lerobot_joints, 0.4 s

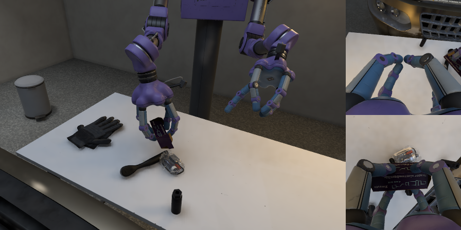R joints 51 4 46 49 -107 62, 795 -241 132, 17 22 -96, 86 -51 3, 56, tips 0 -38 178, 37 -1 178, -1 37 178, -37 1 178. L joints 34 -12 79 30 -73 135, 845 60 263, 74 -36 -57, 11 -78 62, 10, tips 0 15 179, 15 0 179, 0 -15 179, -140 0 161. Camera 1471 -210 623, -85 1 -53, -1 100 4
{"right_j1.pos": 51.4, "right_j2.pos": 3.6, "right_j3.pos": 45.8, "right_j4.pos": 49.4, "right_j5.pos": -106.6, "right_j6.pos": 62.4, "right_grip.pos": 29, "right_thumb_x.pos": 0.0, "right_thumb_y.pos": -38.4, "right_thumb_z.pos": 177.6, "right_index_x.pos": 37.3, "right_index_y.pos": -1.1, "right_index_z.pos": 178.0, "right_middle_x.pos": -0.5, "right_middle_y.pos": 37.1, "right_middle_z.pos": 177.7, "right_ring_x.pos": -36.7, "right_ring_y.pos": 0.5, "right_ring_z.pos": 177.6, "left_j1.pos": 33.7, "left_j2.pos": -12.4, "left_j3.pos": 78.8, "left_j4.pos": 30.4, "left_j5.pos": -72.7, "left_j6.pos": 135.1, "left_grip.pos": 5, "left_thumb_x.pos": 0.0, "left_thumb_y.pos": 15.0, "left_thumb_z.pos": 179.1, "left_index_x.pos": 14.9, "left_index_y.pos": 0.0, "left_index_z.pos": 178.8, "left_middle_x.pos": 0.0, "left_middle_y.pos": -14.9, "left_middle_z.pos": 178.8, "left_ring_x.pos": -140.0, "left_ring_y.pos": -0.4, "left_ring_z.pos": 160.6}

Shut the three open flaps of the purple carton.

{"right_j1.pos": 51.4, "right_j2.pos": 5.1, "right_j3.pos": 43.8, "right_j4.pos": 52.4, "right_j5.pos": -109.0, "right_j6.pos": 46.3, "right_grip.pos": 21, "right_thumb_x.pos": 0.0, "right_thumb_y.pos": -30.7, "right_thumb_z.pos": 174.6, "right_index_x.pos": 27.3, "right_index_y.pos": 6.8, "right_index_z.pos": 174.0, "right_middle_x.pos": 7.1, "right_middle_y.pos": 28.9, "right_middle_z.pos": 174.6, "right_ring_x.pos": -28.9, "right_ring_y.pos": -6.3, "right_ring_z.pos": 174.5, "left_j1.pos": 33.7, "left_j2.pos": -12.4, "left_j3.pos": 78.8, "left_j4.pos": 30.3, "left_j5.pos": -72.7, "left_j6.pos": 135.1, "left_grip.pos": 5, "left_thumb_x.pos": 0.0, "left_thumb_y.pos": 14.4, "left_thumb_z.pos": 179.3, "left_index_x.pos": 15.5, "left_index_y.pos": 0.0, "left_index_z.pos": 179.1, "left_middle_x.pos": 0.0, "left_middle_y.pos": -15.4, "left_middle_z.pos": 179.1, "left_ring_x.pos": -140.1, "left_ring_y.pos": 0.0, "left_ring_z.pos": 160.5}
